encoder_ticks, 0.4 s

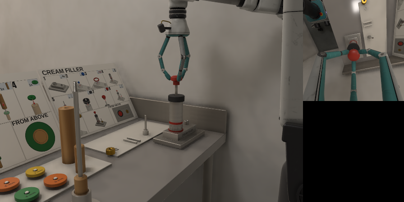R joints 81 77 -74 112 91 -98 76, 484 -458 244, 0 0 -100, 76 -65 0, 35, tips 0 -23 198, 21 12 199, -20 13 198. Torso joints 459. Base. Camera 1 391 371, 56 -80 -22, -82 -57 0
2973,2925,1209,3325,3078,933,2907,35,0,-23,198,21,12,199,-20,13,198,459,0,0,2048

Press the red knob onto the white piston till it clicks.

2973,2925,1210,3326,3078,933,2908,42,0,-26,199,24,14,199,-23,14,199,459,0,0,2048
